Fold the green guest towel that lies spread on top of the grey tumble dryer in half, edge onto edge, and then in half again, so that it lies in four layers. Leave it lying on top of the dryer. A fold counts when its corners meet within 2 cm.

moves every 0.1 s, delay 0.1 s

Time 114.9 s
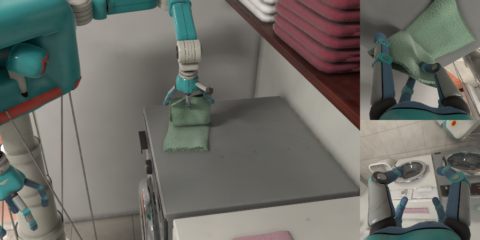C531 R413658410526596495569485571086t500450623i550500623m500550623r450500623e336600377 L505659547499597524504524403002t500507624i583500619m500491627r425500622e490582597

L500469528490502500500
L499471527491502500500
L499471526492502500500
L499474524493501500500
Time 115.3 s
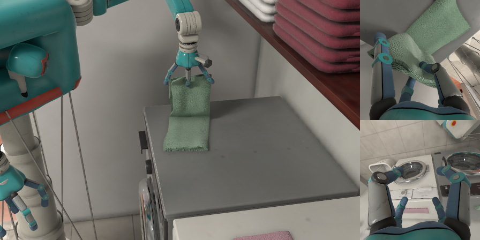C531 R413658410526596495569485571086t500450623i550500623m500550623r450500623e336600377 L505646559500600509501509400002t500507624i583500619m500491627r425500622e478571615

L500478520494501500500
L500488512496501500500
L499495504
hold
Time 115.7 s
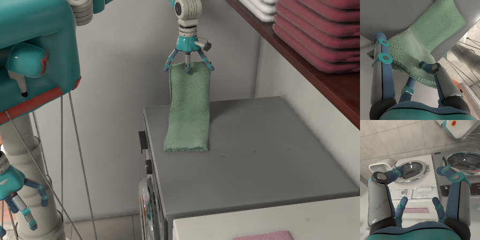C531 R413658410526596495569485571086t500450623i550500623m500550623r450500623e336600377 L505639566500600501499501400002t500507624i583500619m500491627r425500622e468565624

hold
L500499500
hold
hold
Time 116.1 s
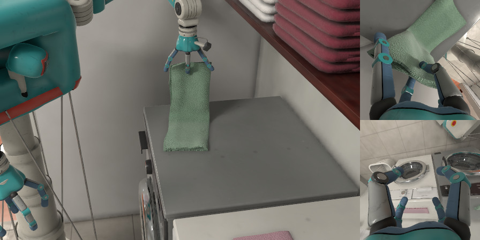C531 R413658410526596495569485571086t500450623i550500623m500550623r450500623e336600377 L505639565500600501499501400002t500507624i583500619m500491627r425500622e469565624

L501499500
hold
hold
L499499501
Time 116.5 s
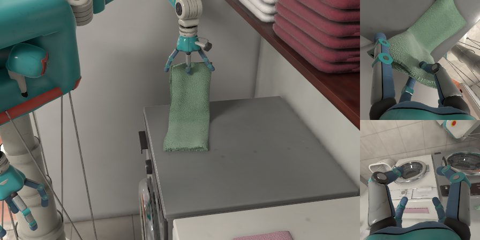C531 R413658410526596495569485571086t500450623i550500623m500550623r450500623e336600377 L506639565500600502499502400002t500507624i583500619m500491627r425500622e469565623

hold
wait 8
L497505487502500500500
L495512474505500500500
L495519469507499500500
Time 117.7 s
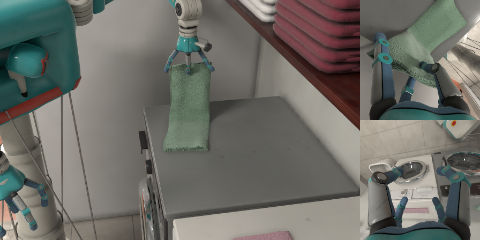C531 R413658410526596495569485571086t500450623i550500623m500550623r450500623e336600377 L505640564500600503499503400002t500507624i583500619m500491627r425500622e470566622

L496523471508498500500e530517469
L496526473508498500500
L496526474509498500500
L496526475509498501500
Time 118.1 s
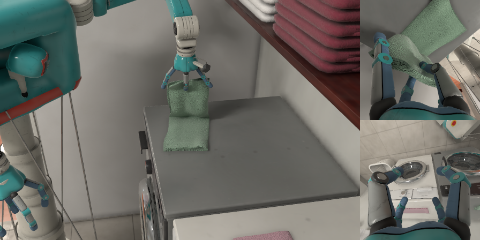C531 R413658410526596495569485571086t500450623i550500623m500550623r450500623e336600377 L503652550500599516502516401002t500507624i583500619m500491627r425500622e486576605

L497525476510498501500
L497523477510498500500
L497522478510498500500
L497521480510498501500
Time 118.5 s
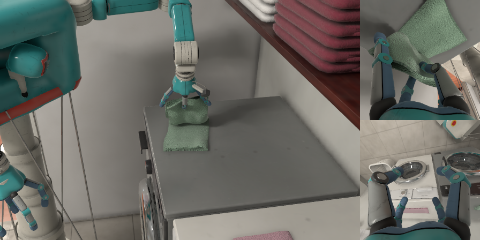C531 R413658409526596495569485571086t500450623i550500623m500550623r450500623e336600377 L502663540498595531505531405002t500506624i583500619m500491627r425500622e493586588

L497521481510498501500
L498520483508498500500
L498518485506498500500
L498516488505499500500
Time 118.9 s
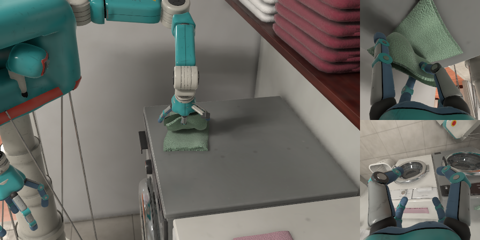C531 R413658409526596495569485571086t500450623i550500623m500550623r450500623e336600377 L501672532497590544507544410002t500506624i583500619m500491627r425500622e495594573

L498515489503499500500
L499514490502499500500
L499513491502499500500
L499511492502500500500
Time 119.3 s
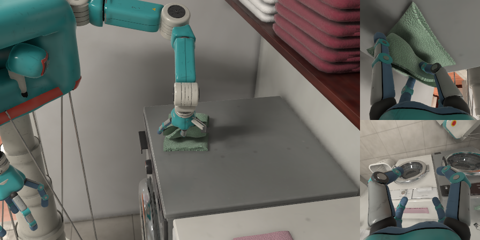C531 R413658409526596495569485571086t500450623i550500623m500550623r450500623e336600377 L501679527495588548508548413002t500506624i583500619m500491627r425500622e495600565

L499509493501500500500
L499505496
hold
hold
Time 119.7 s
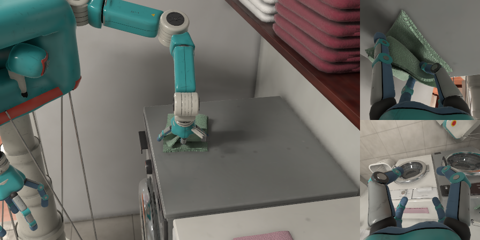C531 R413658409526596495569485571086t500450623i550500623m500550623r450500623e336600377 L501682525495587550509550414002t500506624i583500619m500491627r425500622e494602562

L499499500500500500500
hold
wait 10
L500498501t500495495i504500497m500517489r495500497
L500497501t500518500i510500493m500489497r488500494
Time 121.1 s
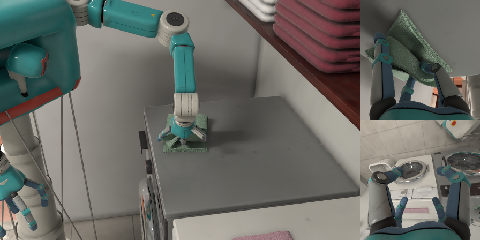C531 R413658410526596495569485571086t500450623i550500623m500550623r450500623e336600377 L501682524495587550508550414002t500506624i583500619m500491627r425500622e494602561

L499497500t500530500i509500493m500468496r480500487
L499497499t500534500i508500494m500462497
L500497498t500525499m500470498
L500497498t500513499i503500498m500485499r494500495
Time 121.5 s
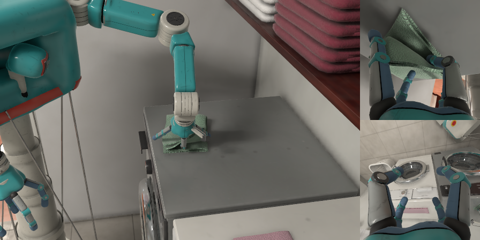C531 R413658409526596495569485571086t500450623i550500623m500550623r450500623e336600377 L501682524495587550508550414059t500537624i589500615m500464624r408500612e494602561

L500497498t500507499i503500497r497500497
L500498497t500505500i503500497r497500497
L499498497t500504500i505500496
L499497498t500504500i505500496
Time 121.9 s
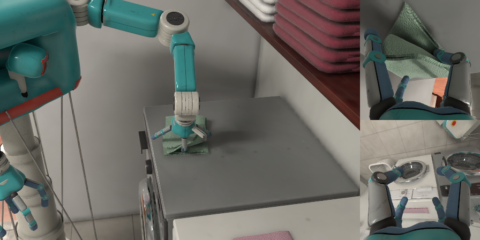C531 R413658410526596495569485571086t500450623i550500623m500550623r450500623e336600377 L501681523495587550509550414075t500545623i591500613m500455623r405500610e494602561

L500497498
L500497498
L499497498t500501501
L500497498t500500501
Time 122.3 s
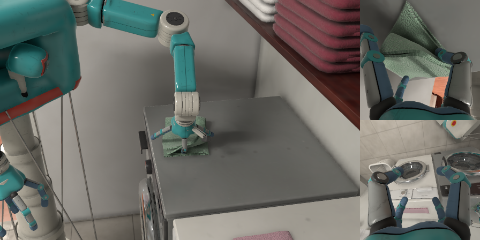C531 R413658410526596495569485571086t500450623i550500623m500550623r450500623e336600377 L501680522495587550508550414078t500547623i596500608m500455623r404500609e494601560

L500497498t500499501
L500498497
L500499497t500499500
L500499498t500499500
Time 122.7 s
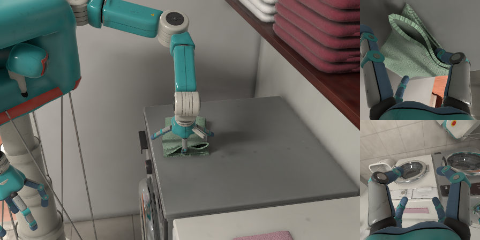C531 R413658410526596495569485571086t500450623i550500623m500550623r450500623e336600377 L501680521495587550509550414077t500546624i596500608m500455623r404500609e494602558

L499498497
L500498491t500499500
L501497487
L501492489498500500500
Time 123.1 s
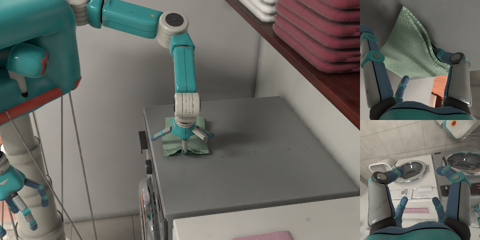C531 R413658410526596495569485571086t500450623i550500623m500550623r450500623e336600377 L501680518495587550508550414076t500545624i596500608m500455623r404500609e493602555

L500486494495500499500
L500474499489500498500
L499464501484500498500
L498458502483500498500
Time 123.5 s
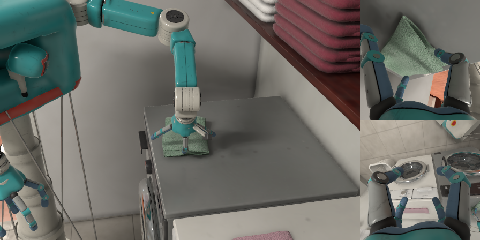C531 R413658409526596495569485571086t500450623i550500623m500550623r450500623e336600377 L502674515496590542509543410076t500545624i596500608m500455623r404500609e494598559

L495457503484500499500e501472538
L485456505486500499500e499471536
L474456507488499499500
L465459510489499499500
